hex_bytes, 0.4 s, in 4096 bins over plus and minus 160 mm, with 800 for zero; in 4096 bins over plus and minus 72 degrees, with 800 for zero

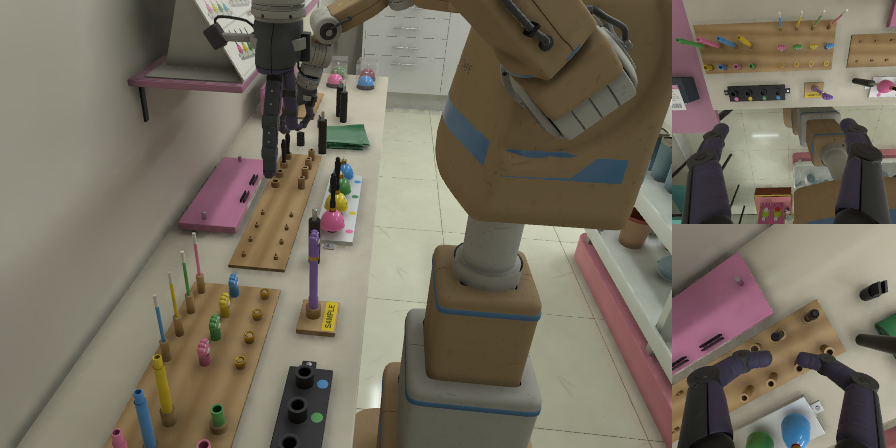R -106 564 1405, -29 95 11, 63 10 77, 25, tips 0 -20 129, 0 21 130. L -61 268 639, 0 100 0, 10 0 99, 126, tips 0 75 146, 0 -74 147. Base. Camera 677, 2 52 85, 100 -3 0

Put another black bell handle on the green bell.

8AA77A91480A82464CCEB8008008008008008008047FE801800800800000800800800800800800800800800
